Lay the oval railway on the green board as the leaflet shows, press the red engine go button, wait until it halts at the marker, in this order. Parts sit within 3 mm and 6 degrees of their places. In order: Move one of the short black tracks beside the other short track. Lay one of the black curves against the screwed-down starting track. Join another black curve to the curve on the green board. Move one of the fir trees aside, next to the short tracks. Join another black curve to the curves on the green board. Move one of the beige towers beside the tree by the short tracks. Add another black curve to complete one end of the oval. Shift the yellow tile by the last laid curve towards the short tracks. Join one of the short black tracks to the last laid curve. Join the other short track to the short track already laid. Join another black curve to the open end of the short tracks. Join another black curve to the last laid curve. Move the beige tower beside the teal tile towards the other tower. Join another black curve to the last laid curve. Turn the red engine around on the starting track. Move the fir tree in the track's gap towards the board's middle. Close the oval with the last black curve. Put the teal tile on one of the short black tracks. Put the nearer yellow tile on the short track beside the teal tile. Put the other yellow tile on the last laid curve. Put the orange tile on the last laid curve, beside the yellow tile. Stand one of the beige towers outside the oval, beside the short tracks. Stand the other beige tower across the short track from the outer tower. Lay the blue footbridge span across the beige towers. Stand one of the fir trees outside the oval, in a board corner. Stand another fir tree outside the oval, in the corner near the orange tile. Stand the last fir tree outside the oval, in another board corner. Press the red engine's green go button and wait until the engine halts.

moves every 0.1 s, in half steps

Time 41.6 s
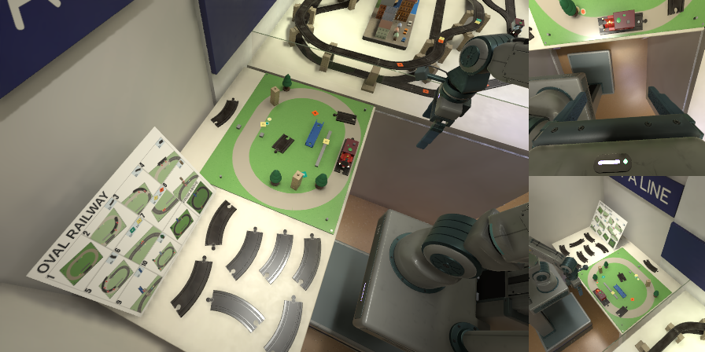C560 R617639367500600499541500591110e631552286

R500500500500500500460
R495500518
R484502546500498500500
R471508580500496500500
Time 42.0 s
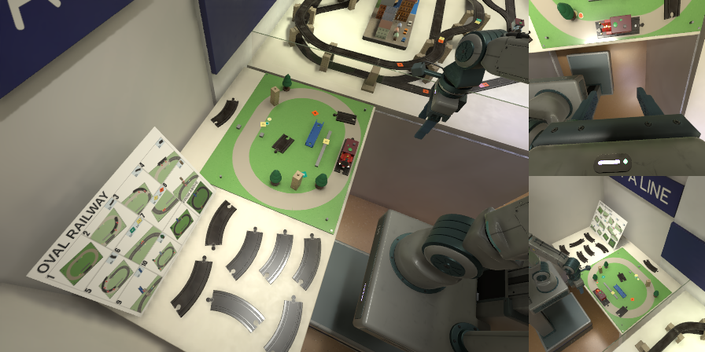C560 R615639373500600499541501591070e627551289

R462514604500494500500
R458522616500494500500
R457532622502494501500
R459544623502494501500
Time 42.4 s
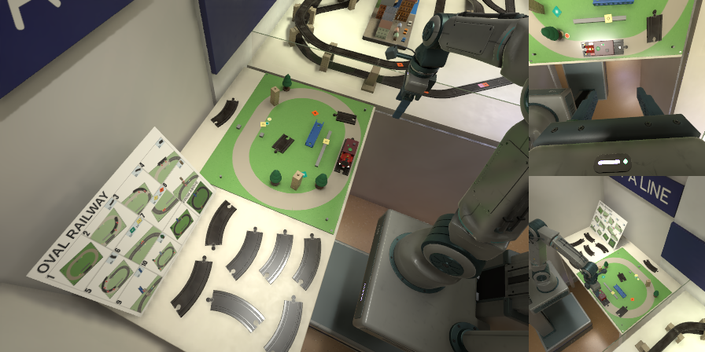C560 R606644396500600499537501593070e604554311

R461554620502494501500
R462564613502494501500
R463574607
R466584597502496501500
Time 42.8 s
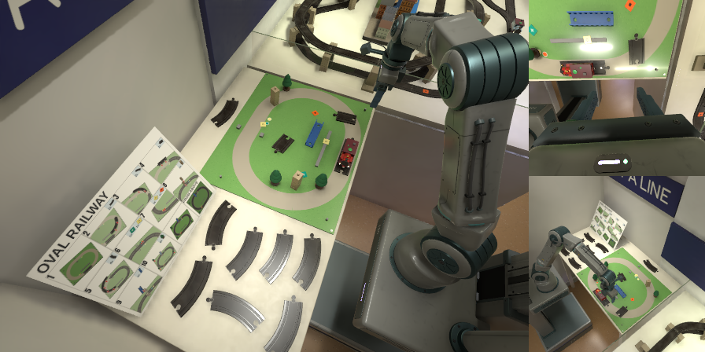C560 R599658419500600499534501594070e589566335

R468594589502496501500
R472604578502496501500
R476614566
R482614550502498501500
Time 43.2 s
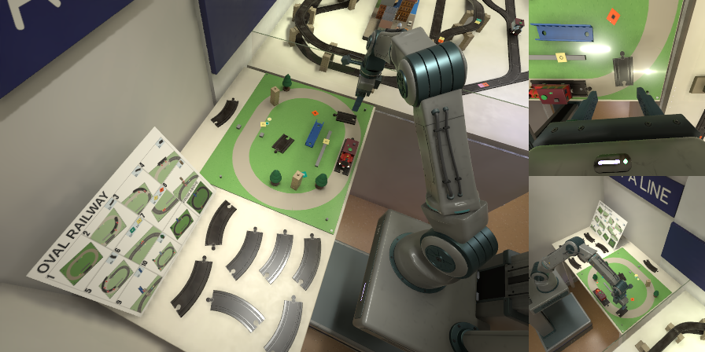C560 R594676432500600499531501595070e584581353

R489604533
R495586518
R495568509
R498544504
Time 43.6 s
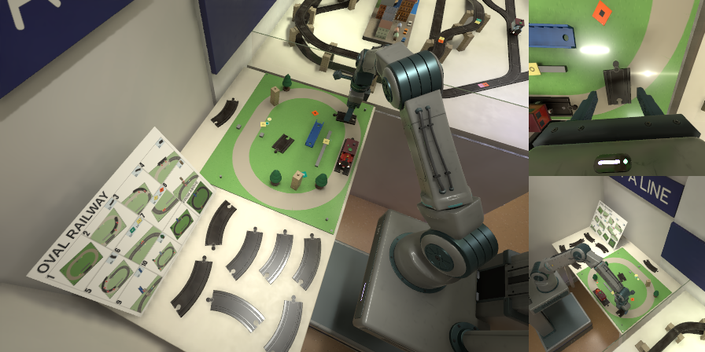C560 R592696437500600499531501595070e583592362

hold
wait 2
R498500499
hold
hold
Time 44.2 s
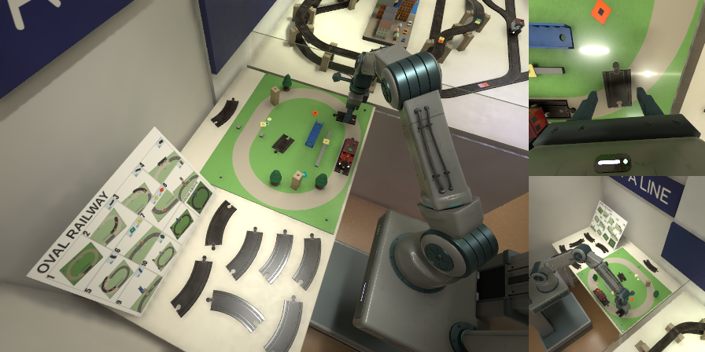C560 R592697437500600500531500595070e583593362

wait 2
R502508501
R505518503500498500500
R505524503
R502522501
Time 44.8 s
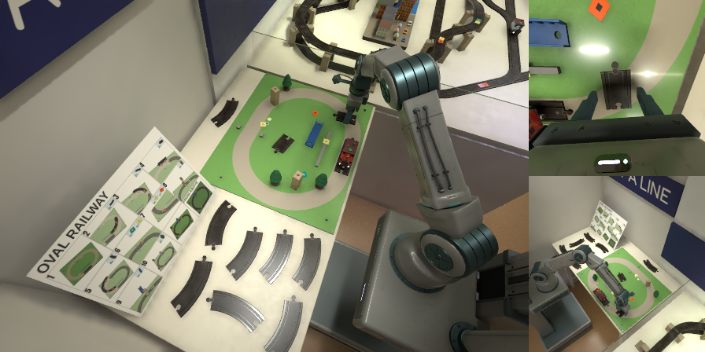C560 R593700437500600499530501595070e583594364

R498514499e492510502
R498510499
hold
R502502501
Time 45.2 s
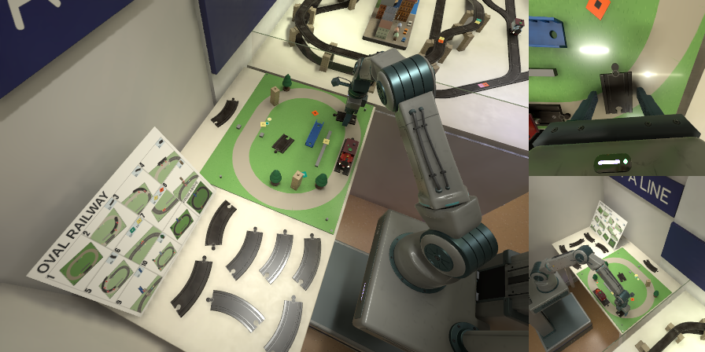C560 R592702437500600500530500595070e582596364

hold
hold
hold
R500500500500500500472
hold
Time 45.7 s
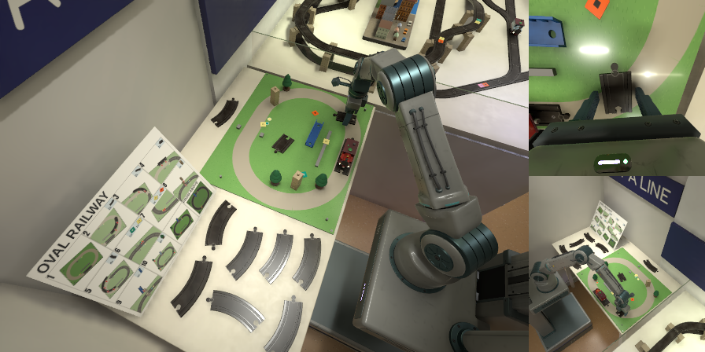C560 R593702438500600500530500595052e582596364

hold
hold
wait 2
R490472497
R472448494
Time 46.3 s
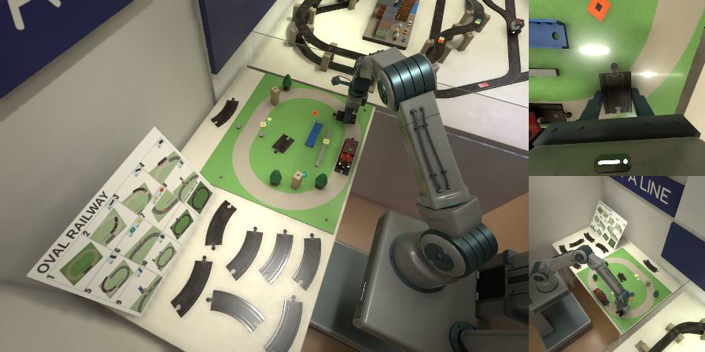C560 R592699437500600500530500595051e582595364

R433440485
R394454477
R367470472
R361482471
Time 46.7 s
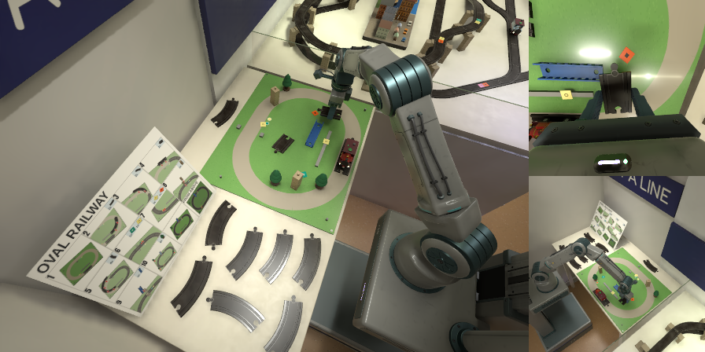C560 R570691433500600500530500595051e574590356

R359494470e435512465
R361502471
R376516472
R399530477
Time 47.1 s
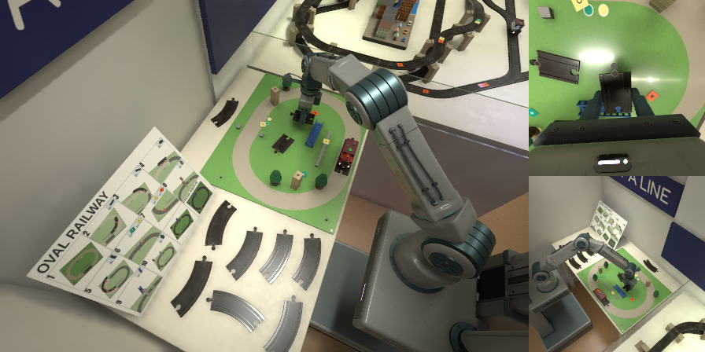C560 R544692427500600500530500595051e562594350

R435542486
R464544492
R488530498
hold
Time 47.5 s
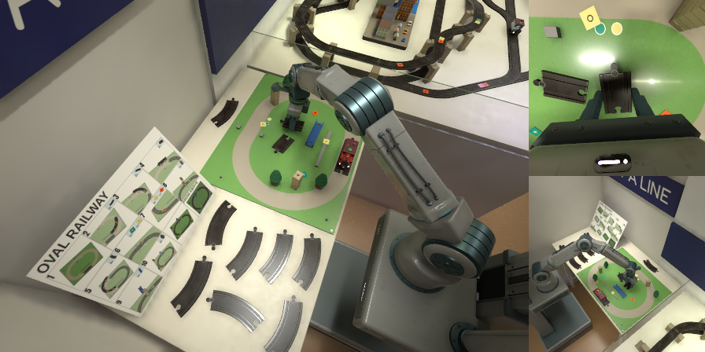C560 R537699426500600500530500595051e558600350

hold
hold
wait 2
R502500501
hold
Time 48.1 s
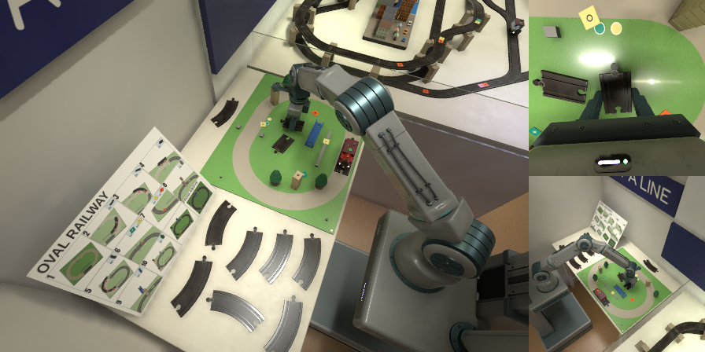C560 R537699426500600500530500595051e558599350

hold
R500498500
hold
hold
R499508502501500498500
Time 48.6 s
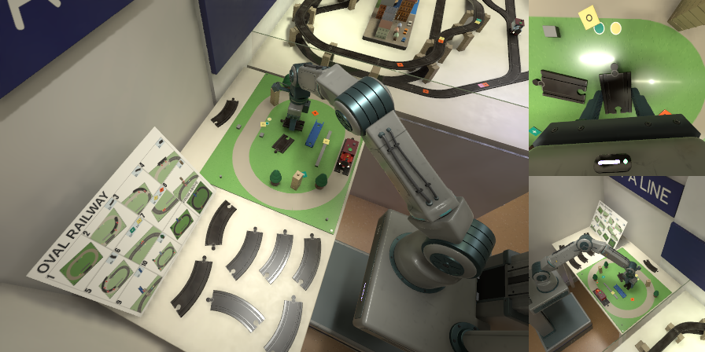C560 R538699426500600500530500595051e558599350

R499516502
R499518502501500498500
R502512501
hold
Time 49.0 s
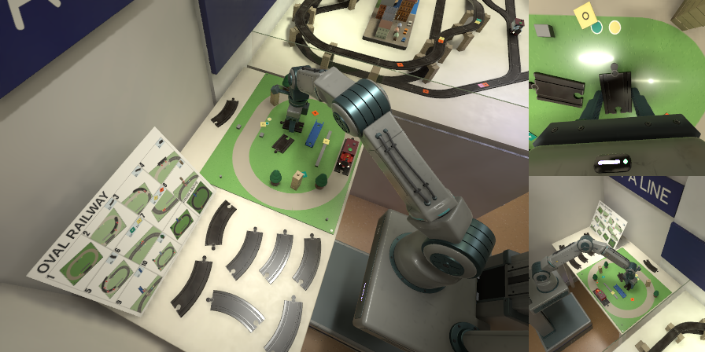C560 R538702426501600500530499595051e557601351

R500502500
hold
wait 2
R500500500500500500519
hold
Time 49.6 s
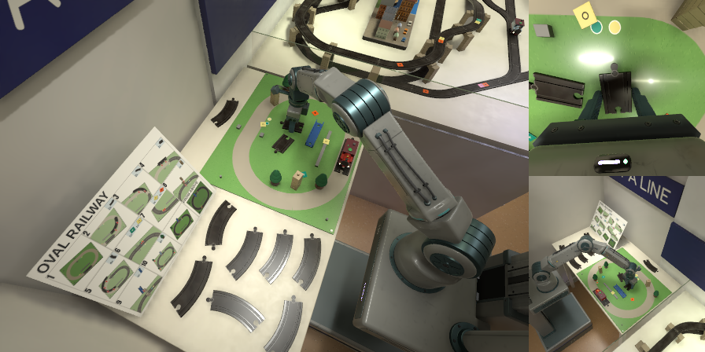C560 R537702426501600500530499595068e557601351

hold
hold
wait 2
R500472496500502500500
R499444486500506500500
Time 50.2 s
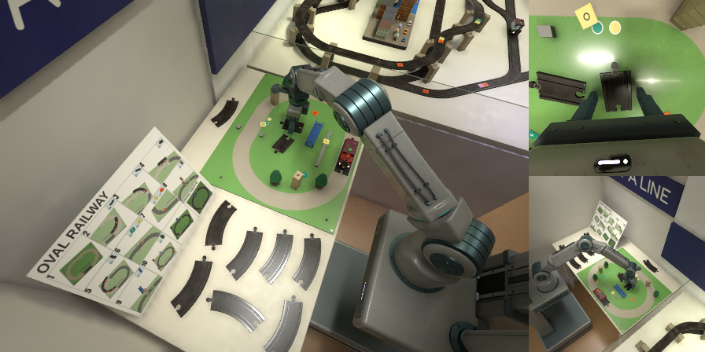C560 R537699426501600500531499595070e557601350

R494418456500516500500e497442446
R491414425500528500500
R483422396500538500500
R484438378498546499500
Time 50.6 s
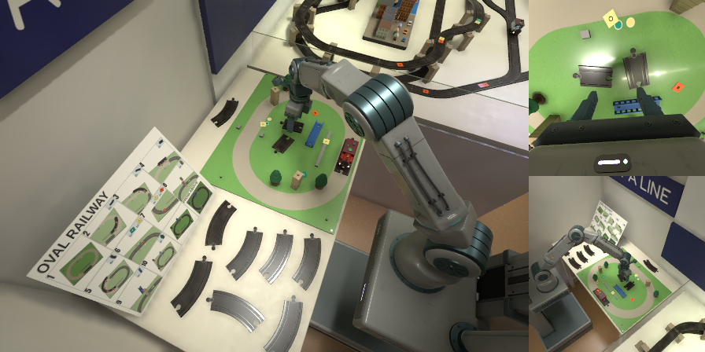C560 R535683410501600501550499587070e557587336

R481456367498552499500
R480468360498554499500e500442386
R481480358498554499500e503452388
R481490358498554499500e509460394
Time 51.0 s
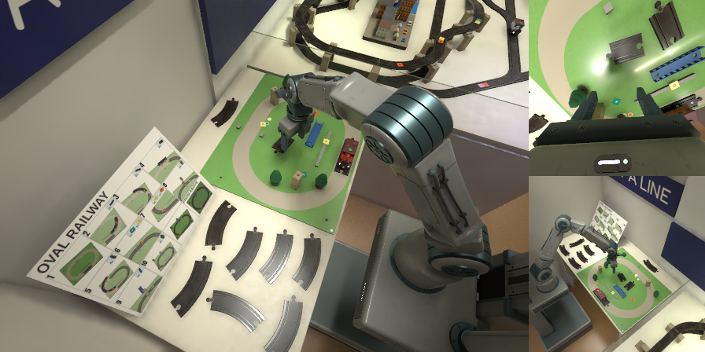C560 R531677382501600500578499563070e557574314

R481498358498554499500e515466397
R481500358500554500500e518470399
R481500358500554500500e523474401
R480500360497554501500e528478406
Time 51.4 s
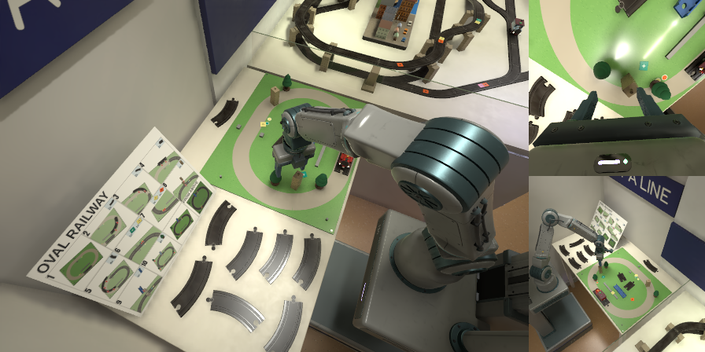C560 R528677357501600501594499534070e562568293

R481504358497554501500e529484409
R480508360498552499500e529490409
R481516358500552500500e525498411
R481524363500554500500e520506413
